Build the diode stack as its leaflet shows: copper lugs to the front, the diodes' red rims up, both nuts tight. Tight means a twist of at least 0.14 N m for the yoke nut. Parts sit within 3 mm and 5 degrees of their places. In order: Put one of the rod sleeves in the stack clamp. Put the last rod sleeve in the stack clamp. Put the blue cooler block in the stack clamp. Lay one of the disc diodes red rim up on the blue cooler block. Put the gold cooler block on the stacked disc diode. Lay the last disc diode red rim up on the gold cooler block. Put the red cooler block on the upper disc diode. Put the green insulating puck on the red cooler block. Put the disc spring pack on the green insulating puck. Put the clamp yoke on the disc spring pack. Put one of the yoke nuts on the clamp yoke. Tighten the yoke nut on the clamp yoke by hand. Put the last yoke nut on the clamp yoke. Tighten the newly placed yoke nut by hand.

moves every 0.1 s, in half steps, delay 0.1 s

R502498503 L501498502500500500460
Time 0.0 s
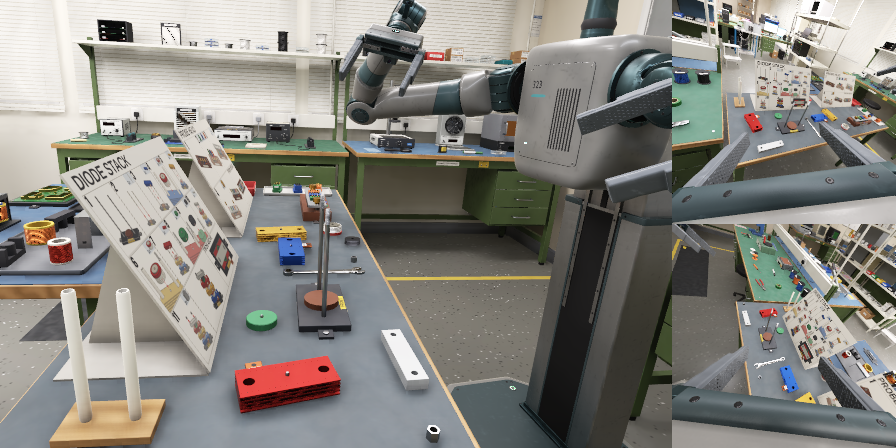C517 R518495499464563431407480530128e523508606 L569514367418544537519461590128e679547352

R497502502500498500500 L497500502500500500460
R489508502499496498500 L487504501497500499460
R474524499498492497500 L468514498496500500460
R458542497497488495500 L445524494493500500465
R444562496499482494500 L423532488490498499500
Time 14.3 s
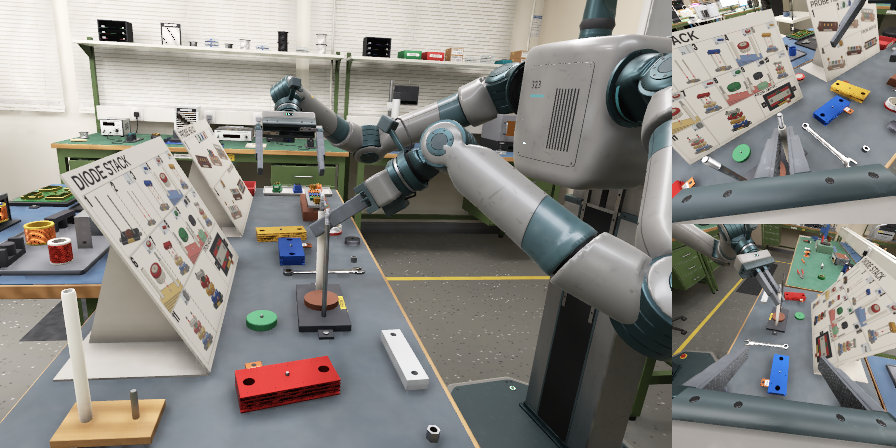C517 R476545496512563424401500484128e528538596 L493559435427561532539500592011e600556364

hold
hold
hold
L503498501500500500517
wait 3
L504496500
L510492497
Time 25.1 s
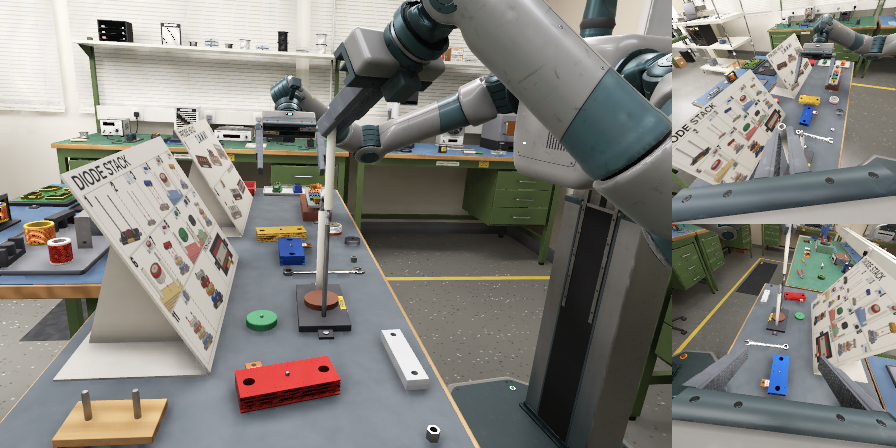C517 R476545495512564424401500484128e528538596 L497514413452559565580500560012e594527350

L501506502
L501504502
hold
hold
hold
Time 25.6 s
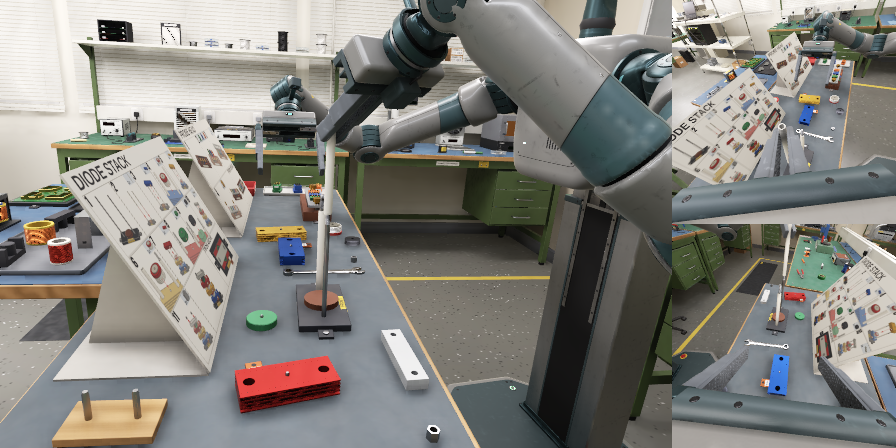C517 R476545495512564424401500484128e528538596 L497516413452559564580500560012e594528350

L503510501
L503524501
L503548501
L501568502
L501584502
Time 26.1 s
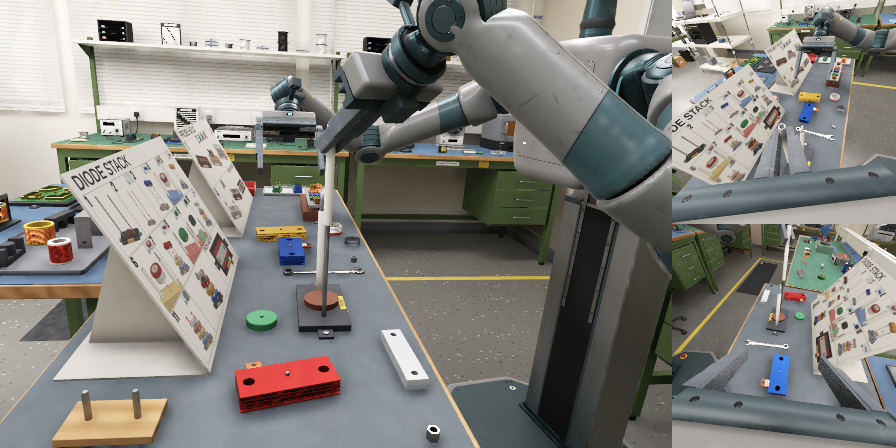C517 R476545495512564424401500484128e528538596 L497523413452559564580500560012e597532350

L501590502
L503592501e526552512
L503594501e525552515
L504596502
L501592502
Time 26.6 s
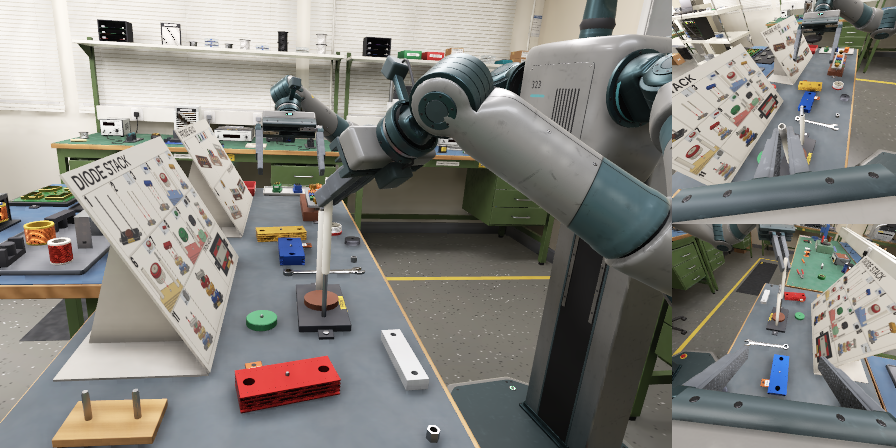C517 R476545495512564424401500484128e528538596 L497544413451559565580500560012e604543352

L501582502
L501566502
L502546503
L501530502
L501516502
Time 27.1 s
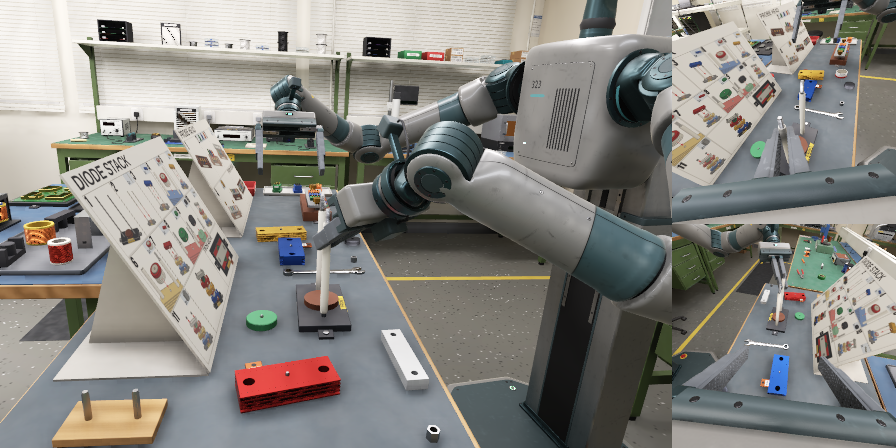C517 R476545495512564424401500484128e528538596 L497558412451559565580500560012e608549354

hold
hold
L501498502
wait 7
L501498502500500500517
hold
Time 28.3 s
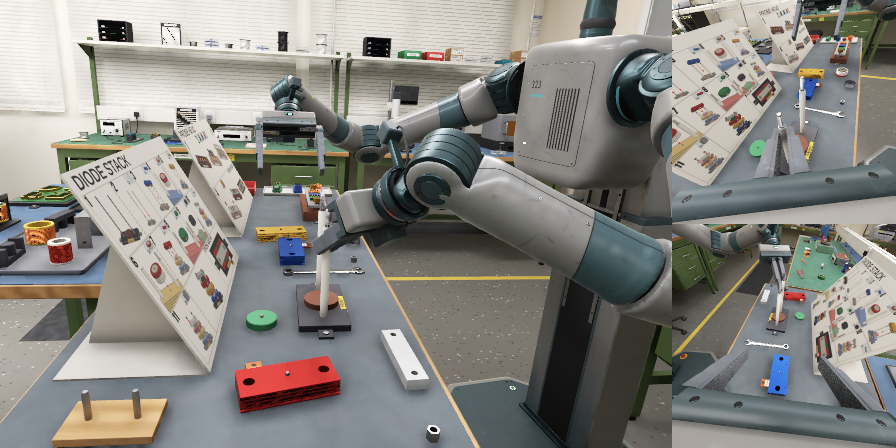C517 R476545495512564424401500484128e528538596 L497559413451559565580500560024e608549354

hold
hold
R503498501500500500460
R501504502500500500460 L507494496
R500516504500500500461 L512490488
R502540511 L522476475
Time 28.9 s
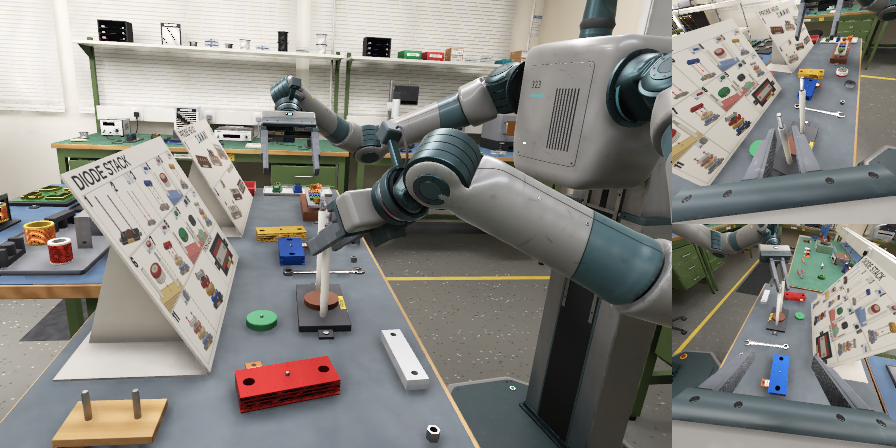C517 R476545496512564424401500484088e528538596 L497559412452559565580500560029e609549354

R500566516 L535462460
R500592516 L556450469499506498500
R499612510 L578446497497512499500
R503618501 L591452538496516498500
R504610491 L593466572496518498500
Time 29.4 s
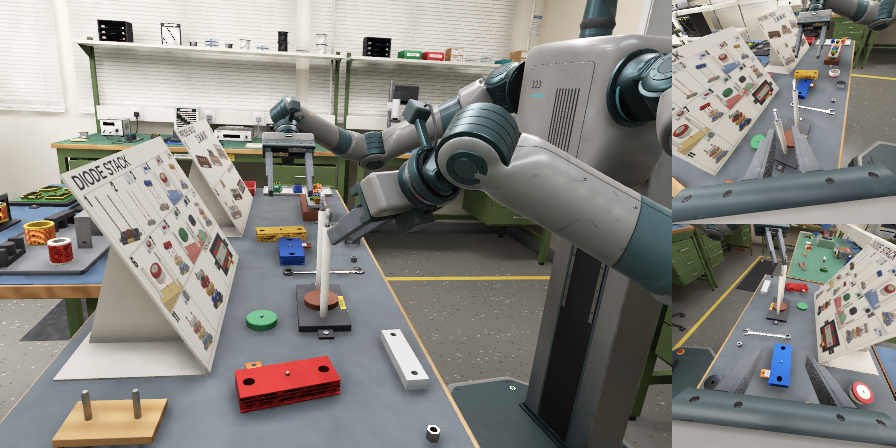C517 R476564498513563424401500484080e534547597 L508550408454560566582500557029e617543347

R503588486 L588478596496520498500
R503560486 L582488609496522498500
R503534493 L575494616498522497500
L572498620498522497500
L566500612498520497500
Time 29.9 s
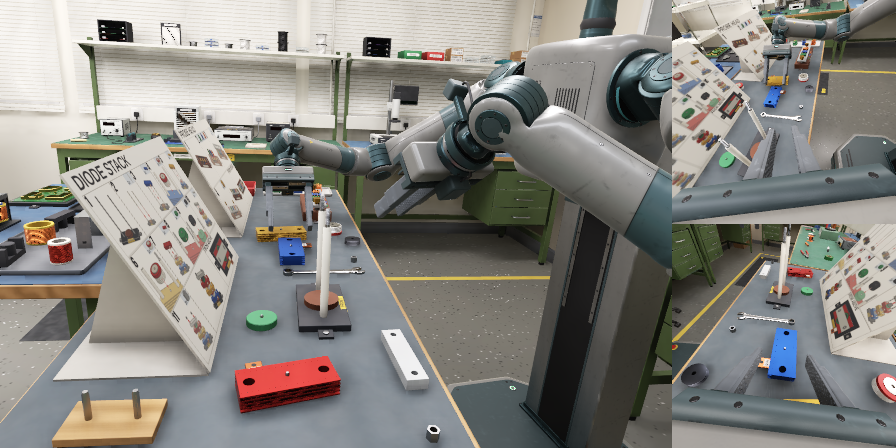C517 R476580495512563424401500484080e537552595 L526546429465563570590500544029e616543348

L560500599497518499500
L547498577497516499500
R502498499 L535498554
L521498531500506500500
hold
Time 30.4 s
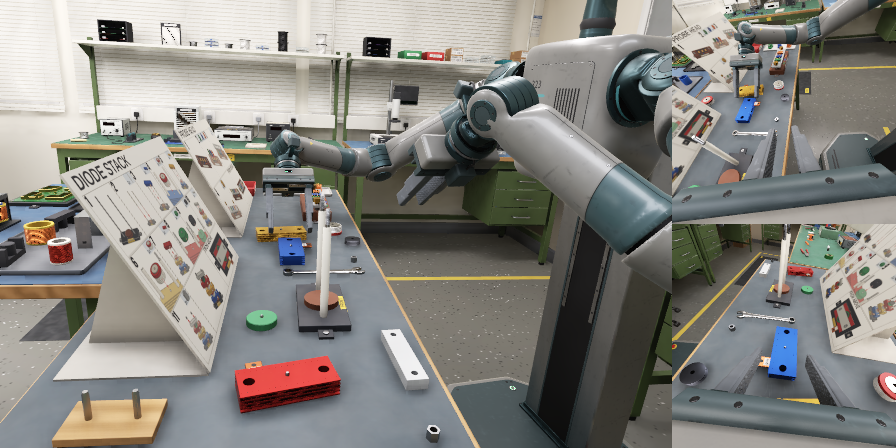C517 R476580495512564424401500484080e537552595 L537547448474565572594501534029e610546352

hold
L503498501
hold
R501498502500500500492
R501500497
R502506492
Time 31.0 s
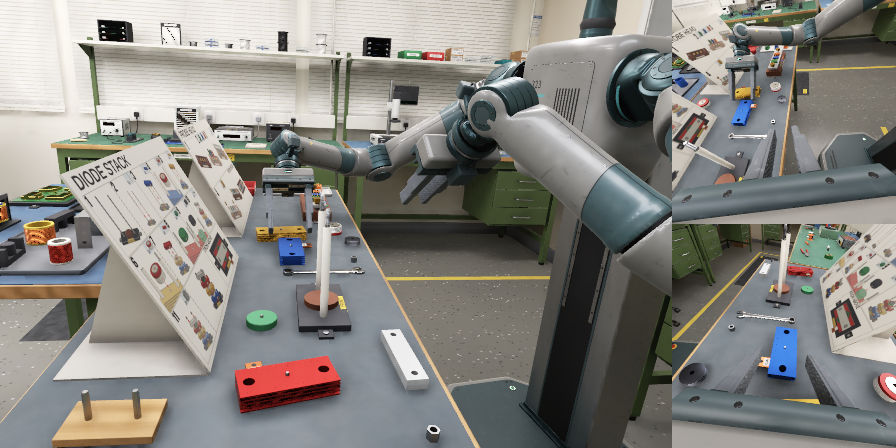C517 R476580495512564424401500484072e537552595 L537546449474564572594501533029e610546352

R505516481502500499500
R506526468
R507530461
R506530464
R506526471
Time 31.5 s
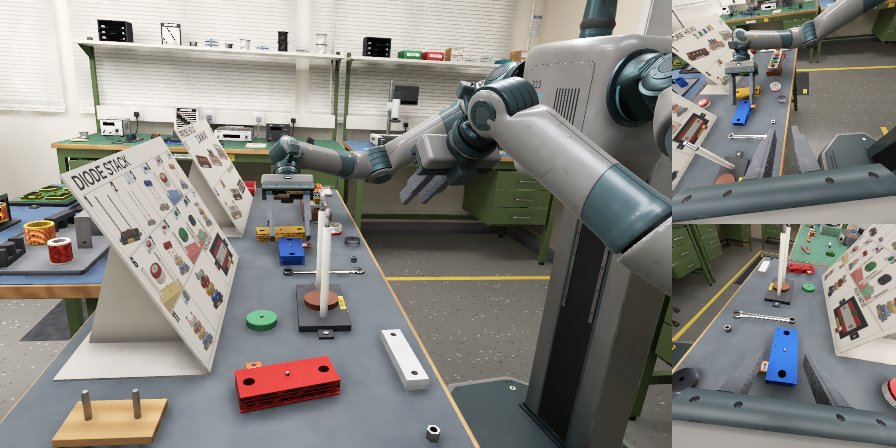C517 R477585489513564424401501484072e536555590 L537546449474564572594500533029e610546352

R505518478
R505510485
hold
hold
R501498502500500500460
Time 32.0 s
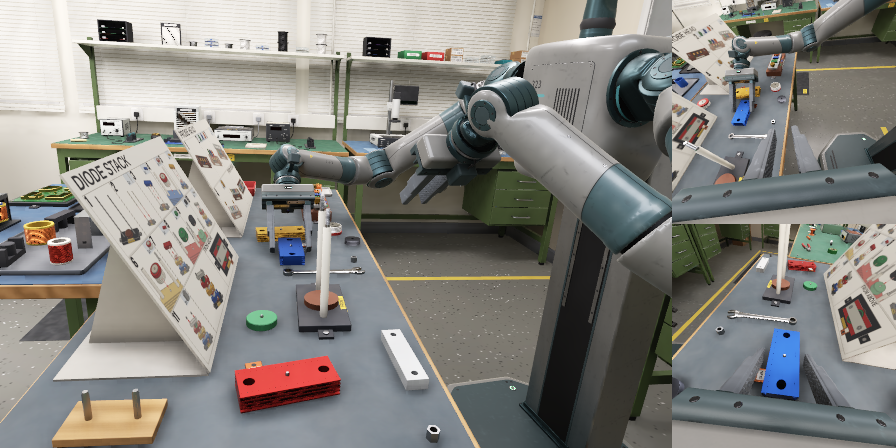C517 R477588485513564424401501484072e536556588 L537546449474564572594501533029e610546352

R501498502500500500460
R501498502500500500460
R501498502501500502490
R503498501501500502490
R503498501500500500490
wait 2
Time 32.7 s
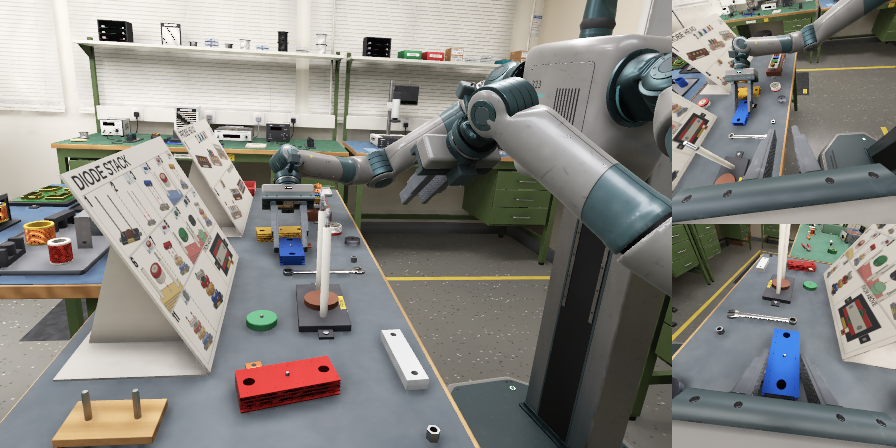C517 R477588486513564424401501484054e536556588 L537546449474564572594500533029e610546352

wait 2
R501486502
R499472498
R490448487
R483432473
R474414450498502501500e459470452
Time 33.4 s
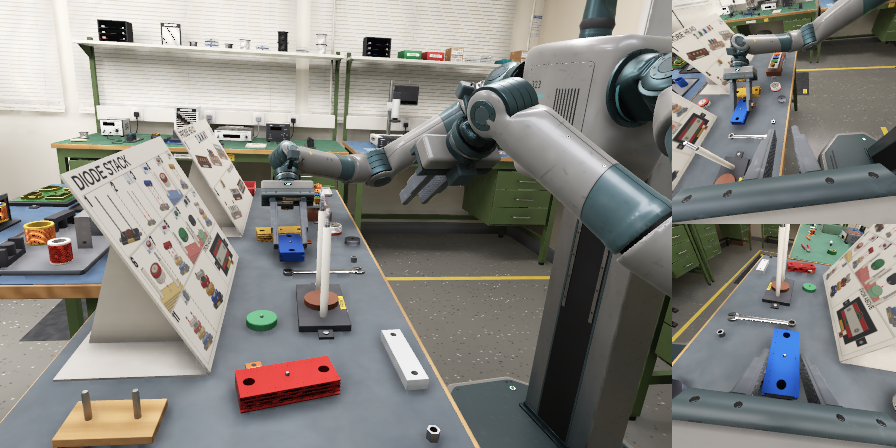C517 R476583484513564424401501484054e533553587 L537546449474564572594500533029e610546352

R471406433
R473398421
R482398415498502501500
R493398411
R502400410
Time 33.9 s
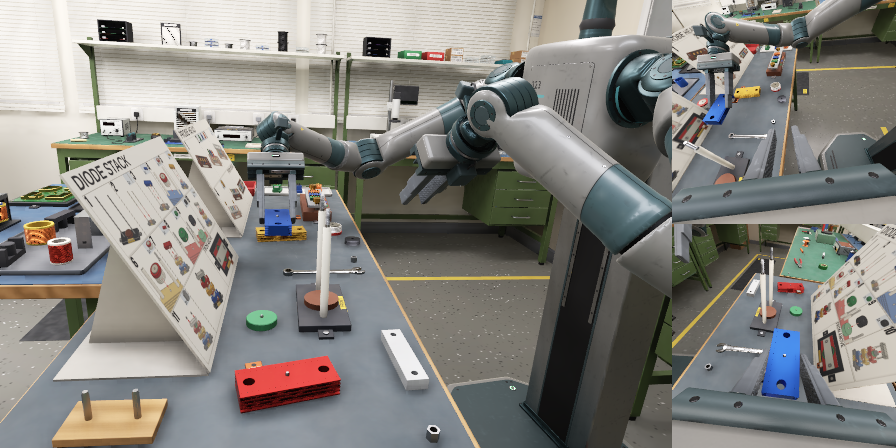C517 R471563468512564424401501485054e523543572 L537547449474564572594500533029e610546352

R511402409498502501500
R519406407
R529410405498502501500
R538412405498502501500e481462423
R550422404498502501500
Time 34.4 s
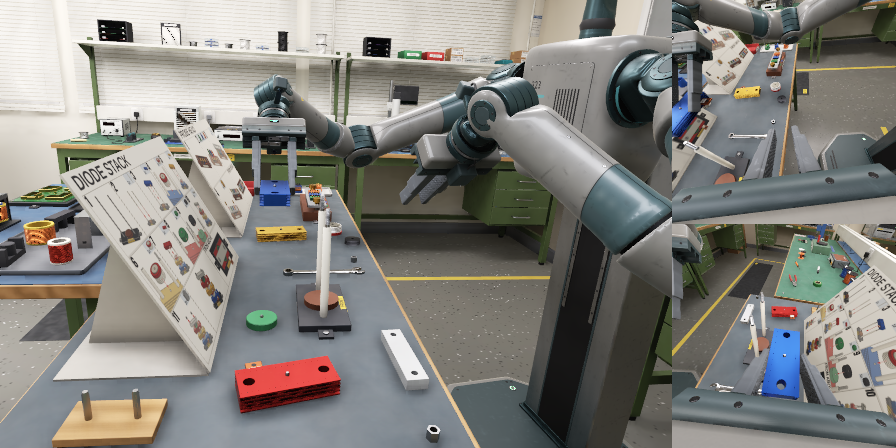C517 R474543447511564424401500486054e516533557 L537547448474564572594500533029e610546352

R562432406
R576452410498502501500
R588470417
R586496437
R575516457
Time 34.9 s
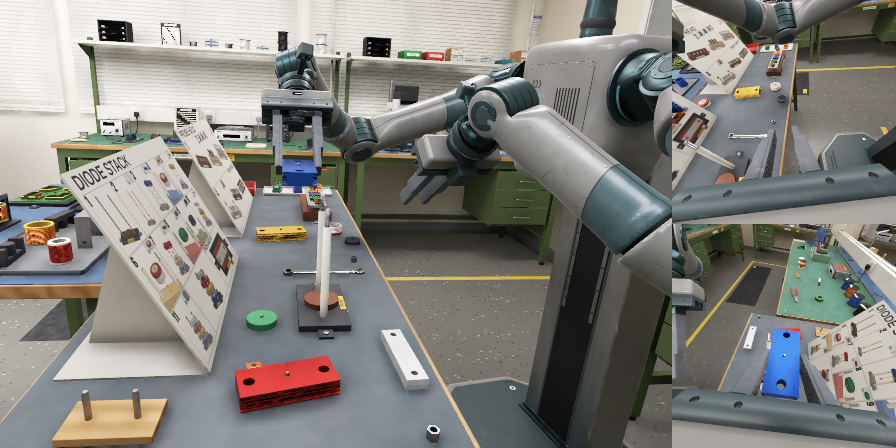C517 R489532426509564424401499488054e516531544 L538547448474564572594500533029e610546352

R548528478499500498500
R524528493
R507518500
hold
hold
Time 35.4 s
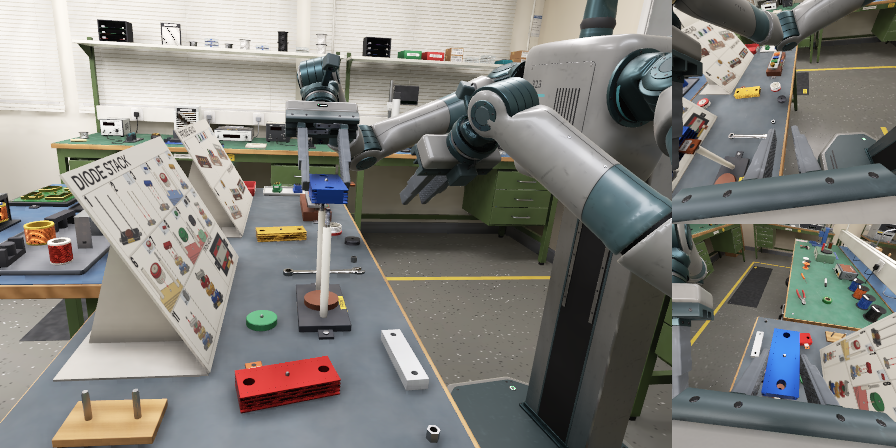C517 R497537422509564424401500488054e518535543 L537547448474564572594500533029e610546352

hold
hold
R502496503
R503496505
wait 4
R502498503
R501502502
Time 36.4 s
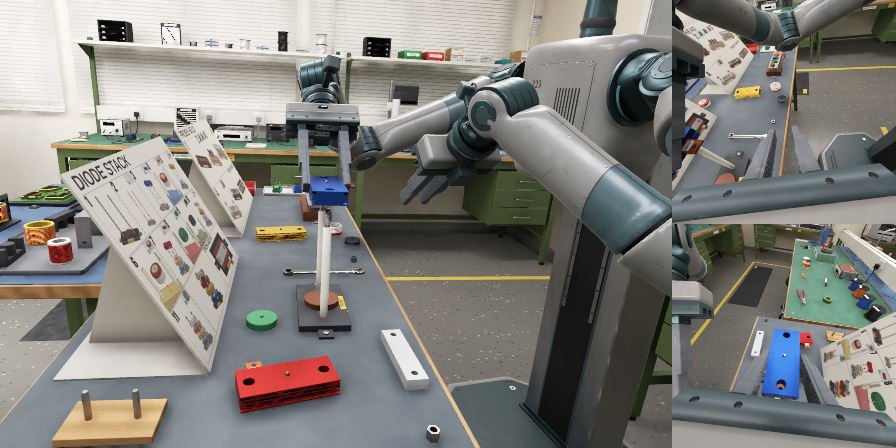C517 R497538422509564424401500488054e518535543 L537546448474564572594500533029e610546352

R501506502
R501508502
R502508503
R502510503
R502510503
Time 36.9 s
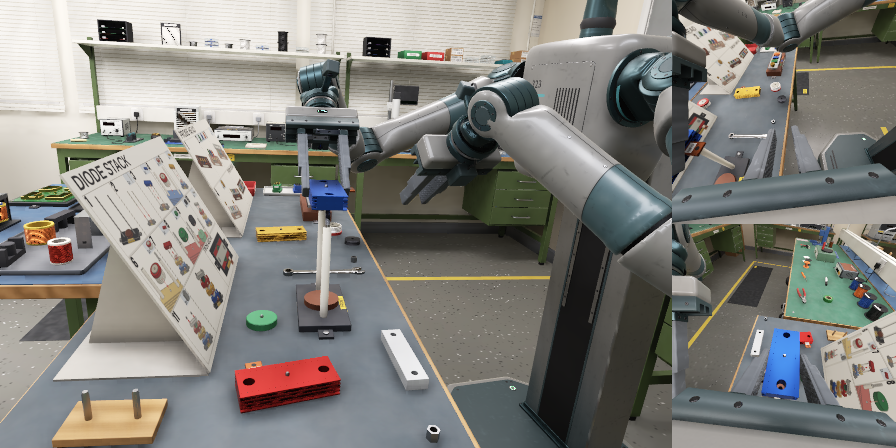C517 R497540422509564424401500488054e519537544 L537547448474564572594500533029e610546352

R502510503
R502508503
R502508503
R502508503
R502510503
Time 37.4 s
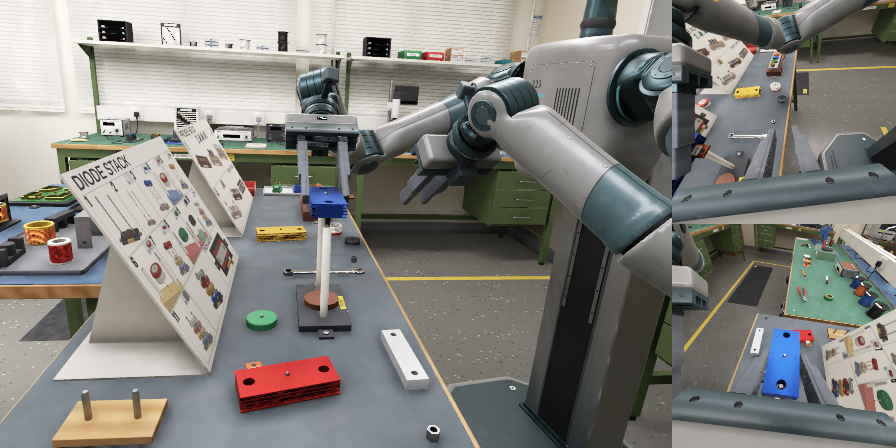C517 R497543422509564424401500488054e519538544 L537546448474564572594500533029e610546352

R501510502
R501510502
R501508502
R502506503
R502504503
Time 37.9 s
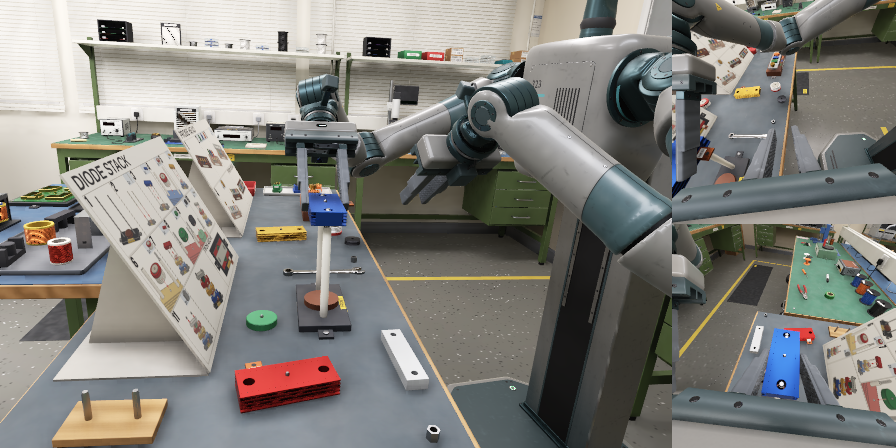C517 R497546422509564424401500488054e520540544 L537547448474564572594500533029e610546352

R502504503
R502502503
R502502503
R502502503
R502502503e506512494
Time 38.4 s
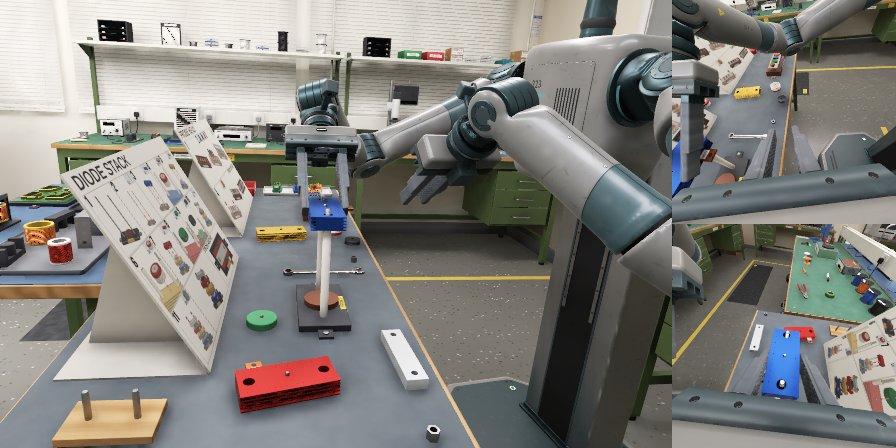C517 R497548422509564424401500488054e521541545 L537546448474564572594500533029e610546352

Re506510494
hold
hold
hold
R502508503
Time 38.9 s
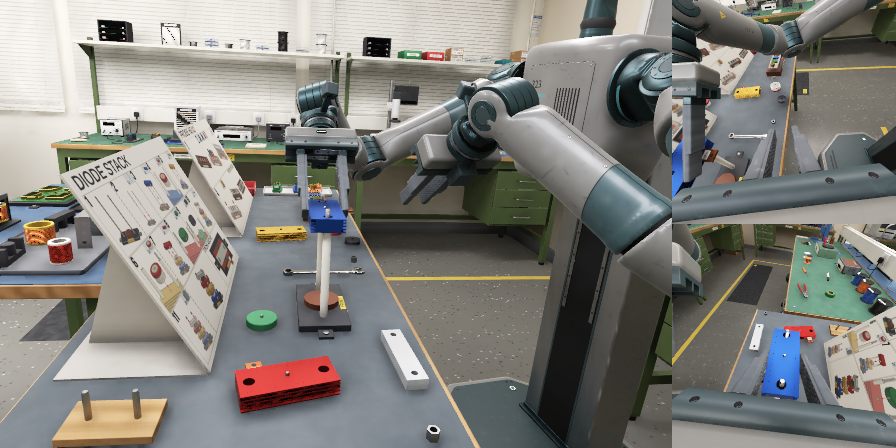C517 R497548422509564424401500488054e521542544 L538546448474564572594501533029e610546352

R501522502
R501546502
R501564502
R502582503
R502588503
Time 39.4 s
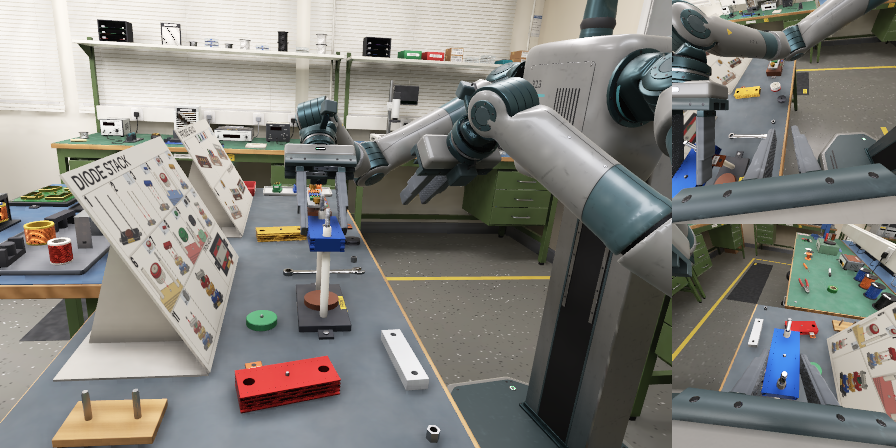C517 R497560422509564424401500488054e524548545 L537547448474564572594500533029e610546352

R502590503
R502588503
R504578502
R502562503
R502542503
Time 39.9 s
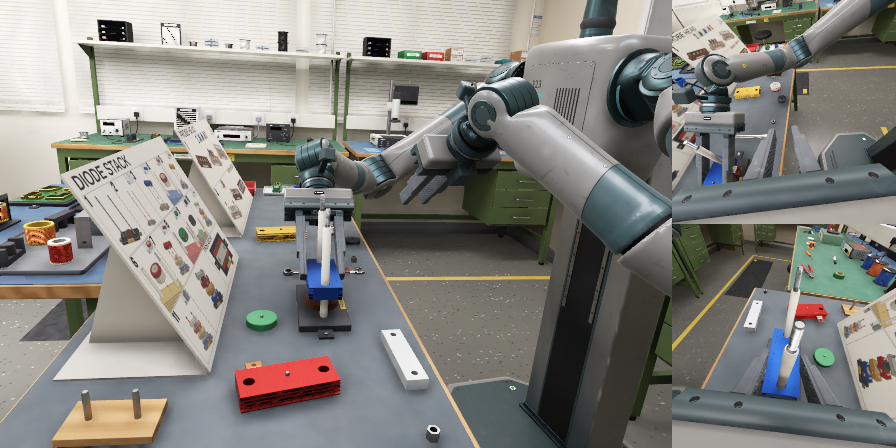C517 R497579422509564424401500488054e530556546 L537547448474564572594500533029e610546352

R502528503
R502514503
hold
R502500503
hold
hold
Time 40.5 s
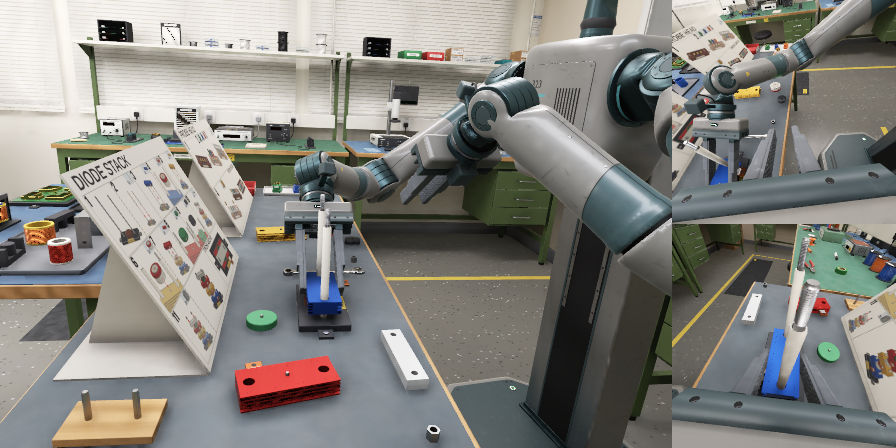C517 R497583422509564424401500488054e531557547 L538547448474564572594500533029e610546352

R501496502
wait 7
R501498502500500500517
hold
R502498503
hold
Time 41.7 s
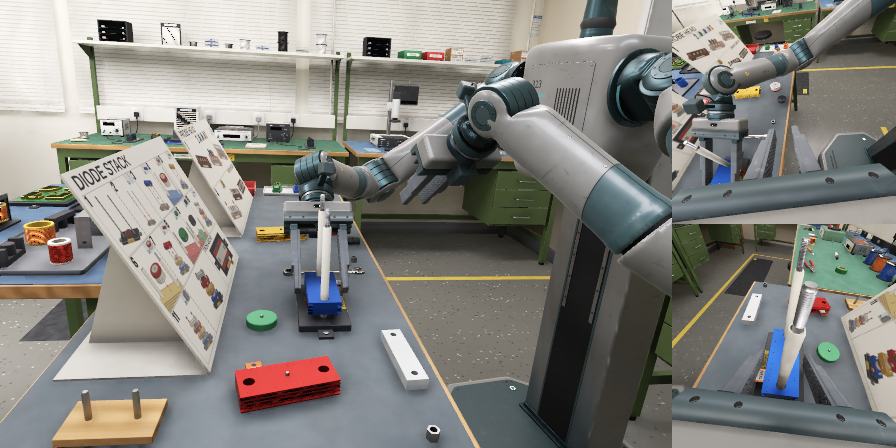C517 R497583422510564424401500488071e531557546 L538546448474564572594501533029e610546352

R503496505
R501492513
R500482523
R496464544498502501500
R493448562
R492436580
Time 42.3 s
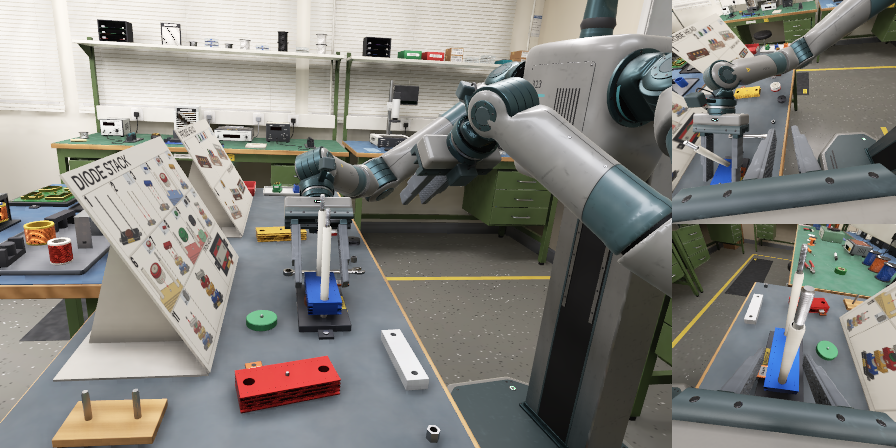C517 R496579427509564424401500489071e530556553 L538547448474564572594500533029e610546352

R489432586500500500503
R480438594500506500500
R468450601502514499500
R462462614502522499500
R462472623502524499500
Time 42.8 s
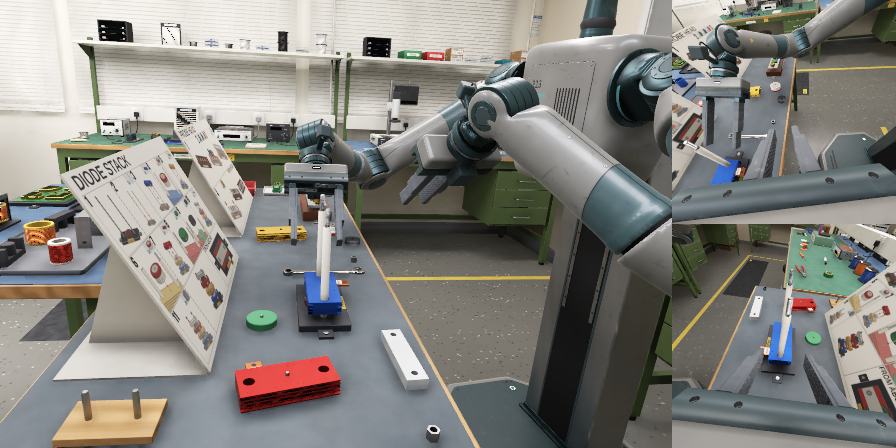C517 R491566447504564423400500495074e528551571 L538546448474564572594500533029e610546352

R472482631500526500500e532502607
R483490634500528500500
R495496634500530500500
R504500633502530499500
R512506633502528499500
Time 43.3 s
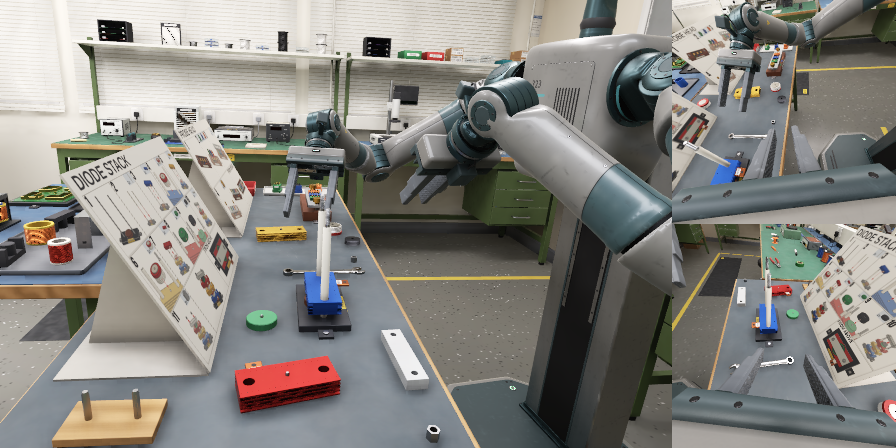C517 R486563476487564425401500517074e537552597 L538546449474564572594501533029e610546352

R520510633502528499500
R526516632502528499500
R531520629500528500500
R538524624500528500500
R544528623502528499500
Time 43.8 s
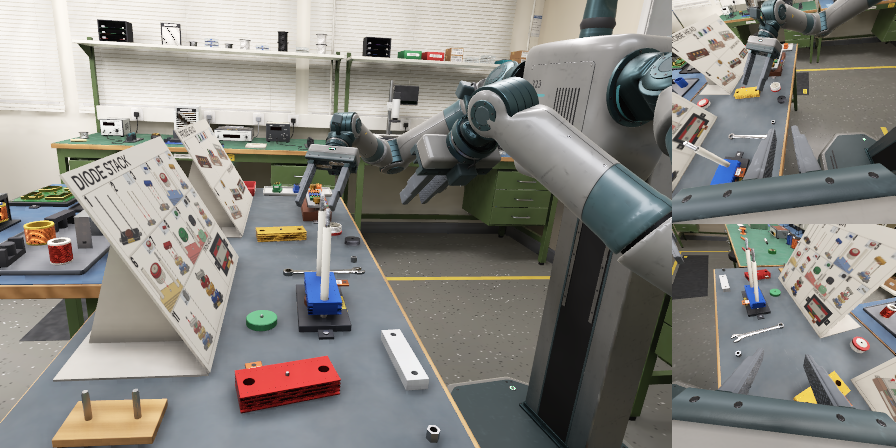C517 R491567506471565430408500538074e557548624 L537546449474564572594500533029e610546352

R549534620502528499500
R552540613502528499500
R553542596502526499500
R549538578502522499500
R539530553502516499500
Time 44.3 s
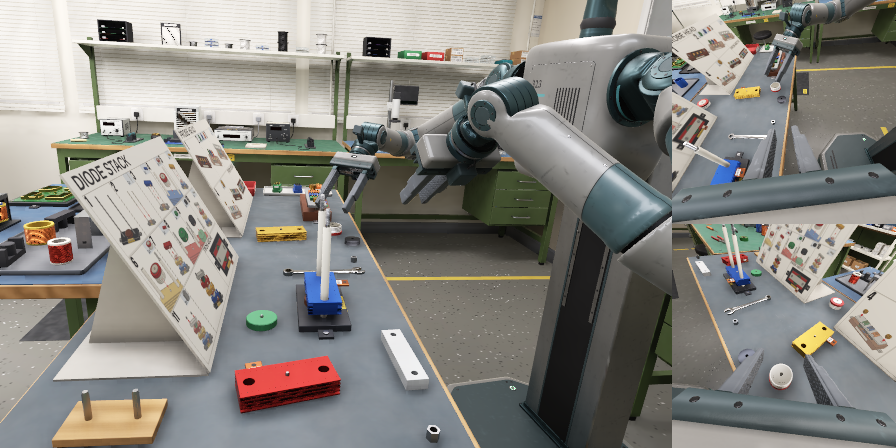C517 R502575531457566438418500557074e579537644 L538546449474564572594501533029e610546352

R525520534500510500500
R515510517
hold
hold
hold
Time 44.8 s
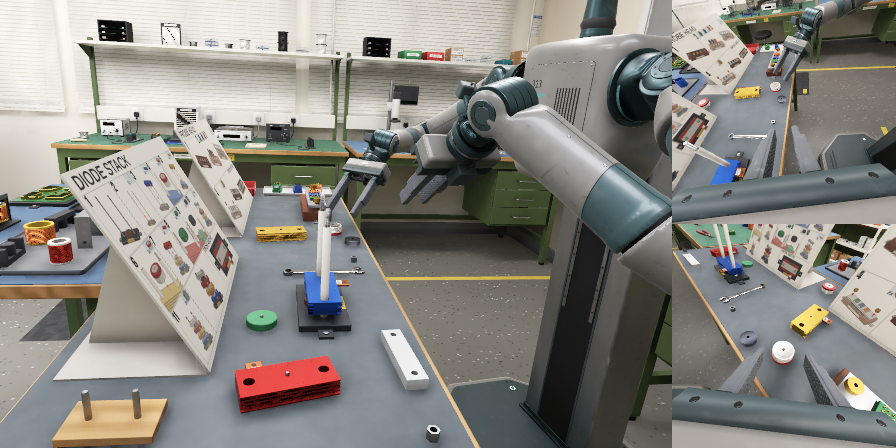C517 R506579537453566441422500562074e584534648 L537546449474564572594500533029e610546352

hold
hold
R502498496
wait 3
R499502494
R494510487502500499500
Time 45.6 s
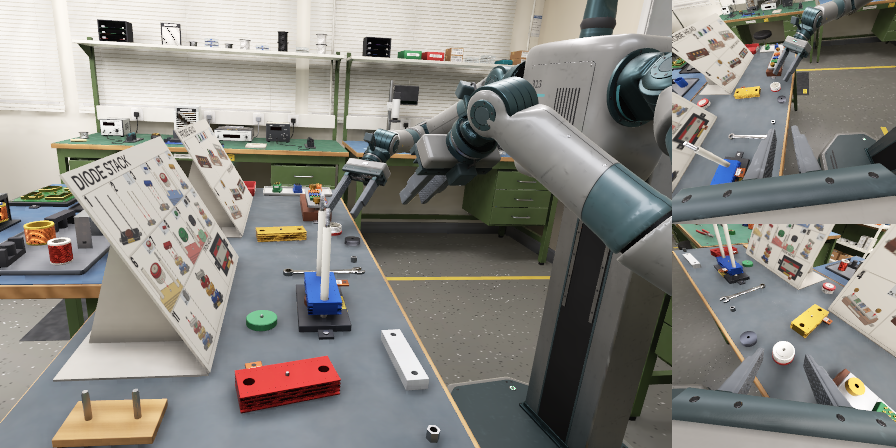C517 R506579536453566441422500562074e584535647 L537546449474564572594501533029e610546352

R487522478
R481530472
R477532470
R481530472
R485522479
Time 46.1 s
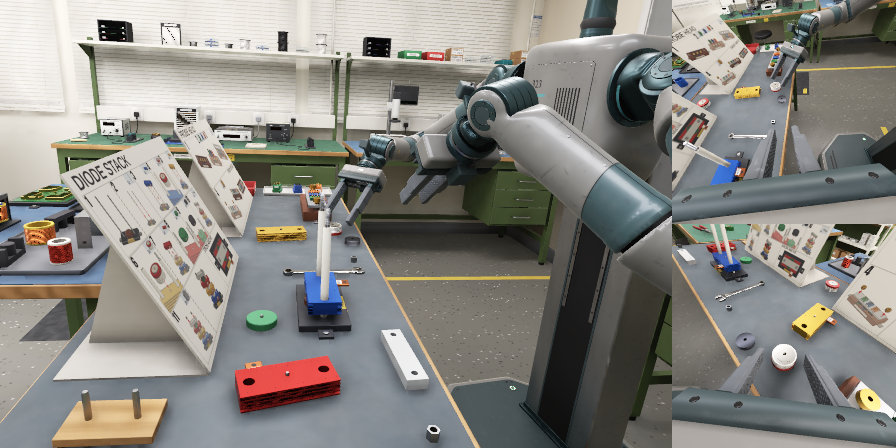C517 R502584531454566441421500562074e581546640 L537546449474564572594501533029e610546352

R491516485
R495506491
R500502496
hold
hold
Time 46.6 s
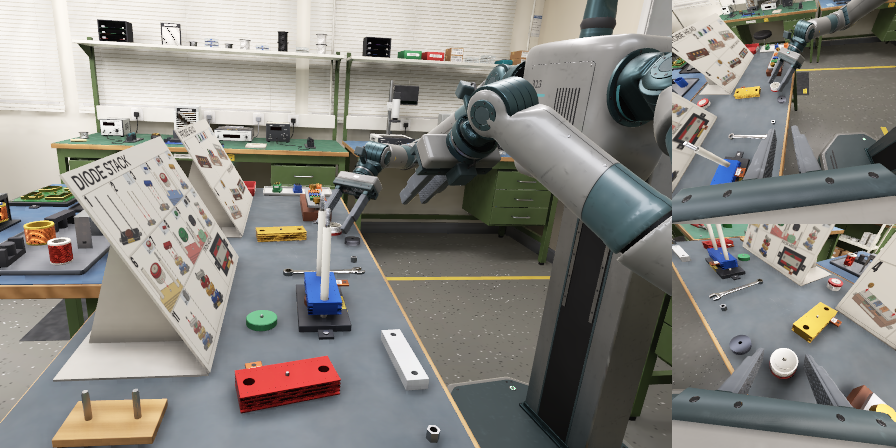C517 R500587528454566441421500562074e580549638 L537546449474564572594501533029e610546352

R503498501501500502460
R503498501501500502460
R502498499500500500460
R502500499500500500490
R502500499500500500490
R502500499500500500490
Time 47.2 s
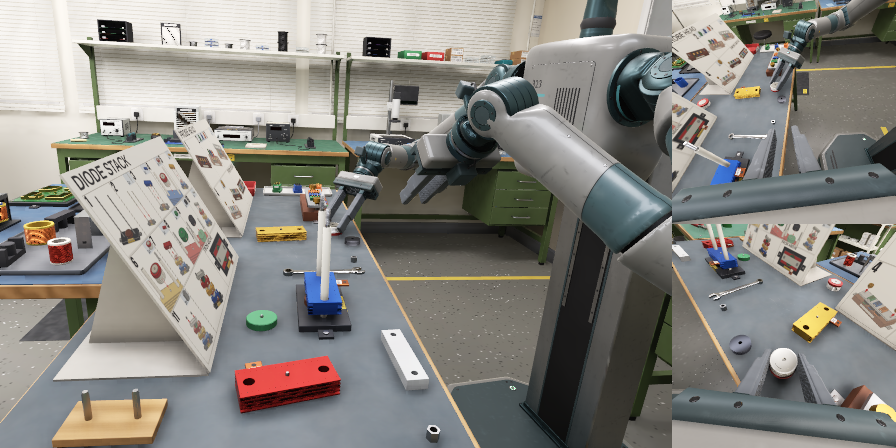C517 R500587528454566441422500562048e580549638 L537546449474564572594501533029e610546352

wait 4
R502488499
R502476499
R502452496499502491500
R505434490496502481500 L503498501500502500540
R506416480493504465500 L500496500499504505540
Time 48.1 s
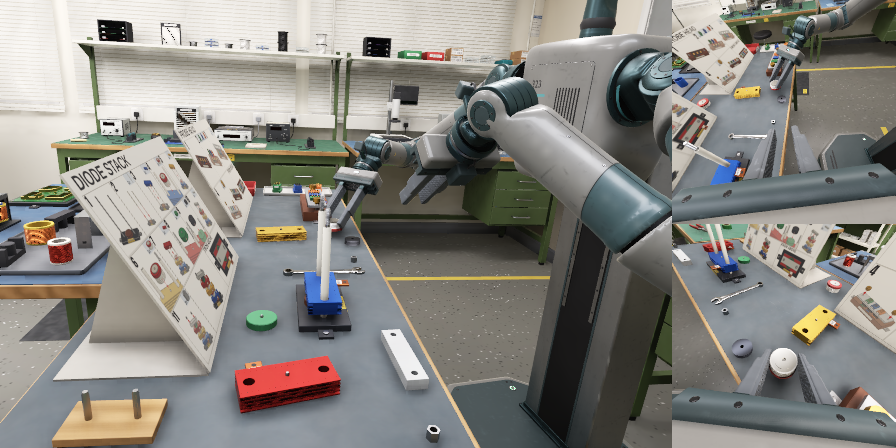C517 R500581528457568441422504563048e576547637 L537546449474564572594501533044e610546352

R509406469491504450500 L495496499496508512534
R510398459489506439500 L487490498491516524500
R513396448488506435500 L481486500487526536500
R514400438488504435500 L477480500483532545500
R514406426488504435500 L476478498482534551500
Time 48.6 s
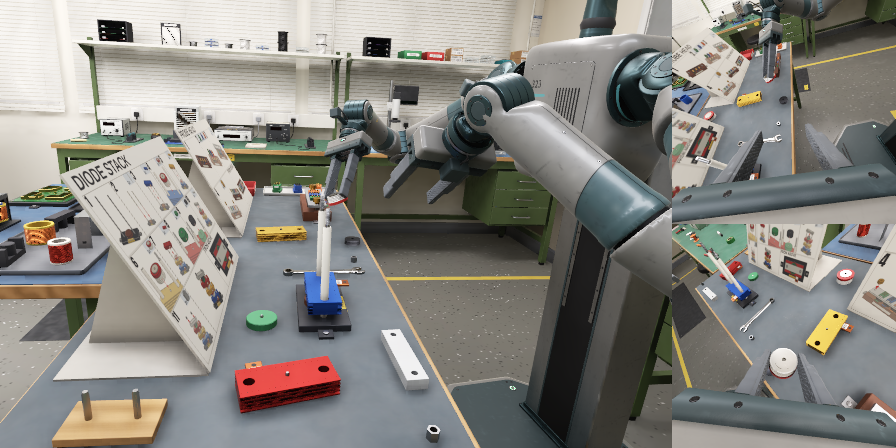C517 R502560519487577437436542564048e554542626 L534544449472564571596522518078e607545353

R511416414488506435500 L476476498483536553500
R510426405488506435500 L476474498481536554500
R510442396487506436500 L474474499481536554500
R508456390487506436500 L474474499481536554500
R508472385487506436500 L475476501483536553500
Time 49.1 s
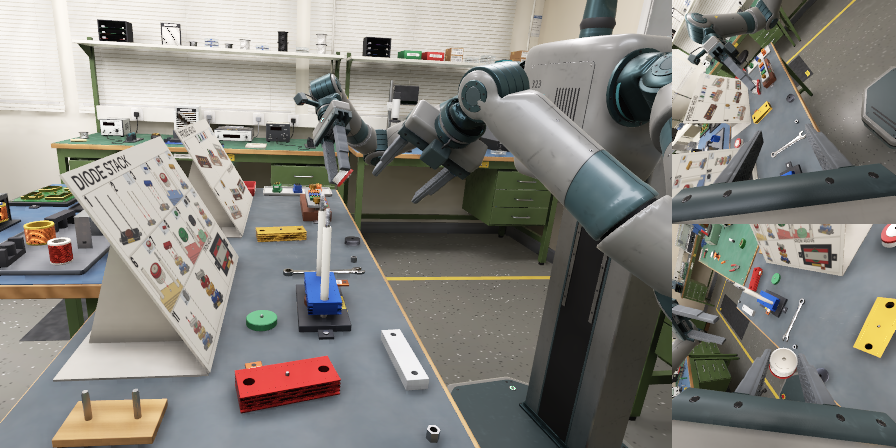C517 R504546497522568430468573561048e534542603 L528539449466562571580559487078e603544354

R507480384489506436500 L475476501483536553500
R505490385489508436500 L474476504481536554500
R504494390489508439500 L473476505481536554500
R503494405490506445500 L473478509481536554500
R504492421491506454500 L474482511481536554500
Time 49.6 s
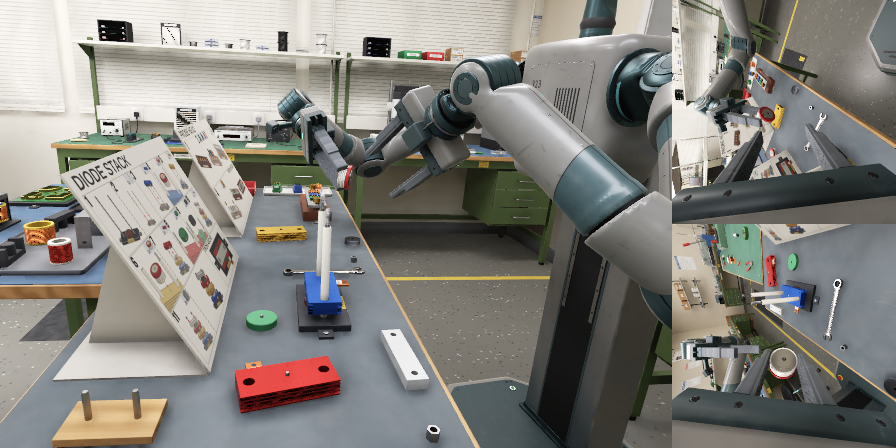C517 R505544472548545424510583555048e528548579 L521534449462557572542581458078e600544355

R503490442495504468500 L473484514482536555500
R503492463495504480500 L473490517483534553500
R501494483497502490500 L472500527485530544500
R501496495 L471512536487522533500
L471524548494512520500
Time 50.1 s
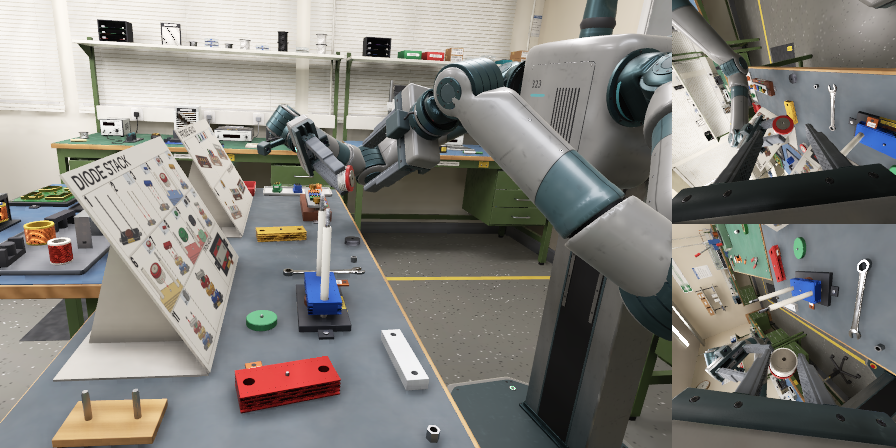C517 R505543464552534422525582552048e527550572 L515534453460552575499582443078e596546359

L472532554
L474534553
L476530549500500500500
L483524541
L489518528
